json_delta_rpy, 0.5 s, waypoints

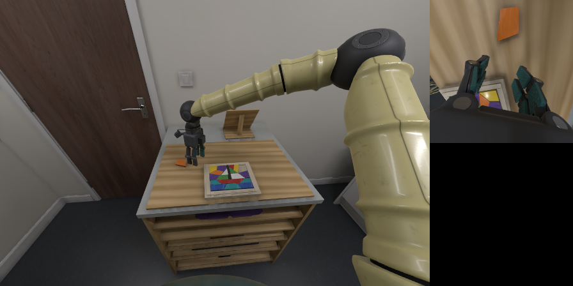R 659 96 77, -1 -1 -100, 92 -39 0, 58. Base. Camera 138 1 530, 82 1 -58, 1 -100 0

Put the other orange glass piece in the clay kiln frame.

{"arm": {"position": {"x": 24.7, "y": 83.0, "z": -9.4}, "rotation": {"roll": 0.0, "pitch": -0.6, "yaw": 7.9}}}
